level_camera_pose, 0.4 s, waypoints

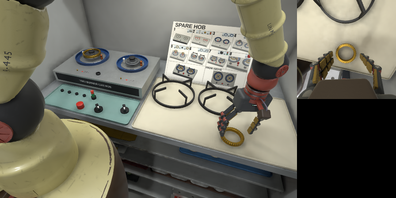R 316 520 418, -1 100 0, 100 1 -2, 95. Base. Camera 1381, -1 66 75, 100 1 0
R579630354499600500600501498095 B500500500

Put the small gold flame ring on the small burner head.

R579637355499600500600501497075
